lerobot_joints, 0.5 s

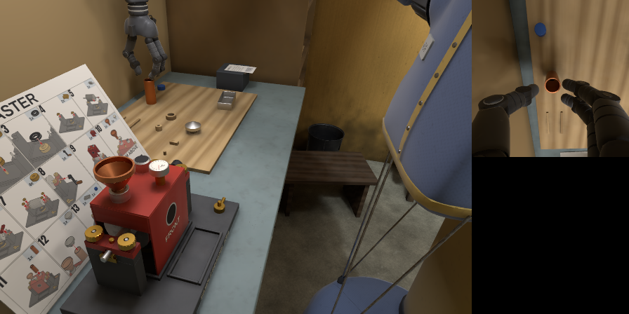R joints 116 33 -129 81 -70 24 -33, 899 -339 929, 0 -1 -100, -98 20 0, 41, tips 0 -33 177, 15 31 178, -15 32 178. Torso joints 606. Camera 420 673 1293, 13 -83 -55, -98 -18 3
{"j1.pos": 115.9, "j2.pos": 33.4, "j3.pos": -128.6, "j4.pos": 81.3, "j5.pos": -70.1, "j6.pos": 23.9, "j7.pos": -33.4, "grip.pos": 27, "thumb_x.pos": 0.0, "thumb_y.pos": -32.6, "thumb_z.pos": 176.8, "index_x.pos": 15.2, "index_y.pos": 31.0, "index_z.pos": 177.8, "middle_x.pos": -15.2, "middle_y.pos": 31.7, "middle_z.pos": 178.2, "t1.pos": 606.1}

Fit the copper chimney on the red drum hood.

{"j1.pos": 114.6, "j2.pos": 33.7, "j3.pos": -129.4, "j4.pos": 82.0, "j5.pos": -68.0, "j6.pos": 22.7, "j7.pos": -32.4, "grip.pos": 27, "thumb_x.pos": 0.0, "thumb_y.pos": -32.9, "thumb_z.pos": 176.9, "index_x.pos": 15.2, "index_y.pos": 31.3, "index_z.pos": 177.9, "middle_x.pos": -15.2, "middle_y.pos": 31.0, "middle_z.pos": 177.7, "t1.pos": 605.9}
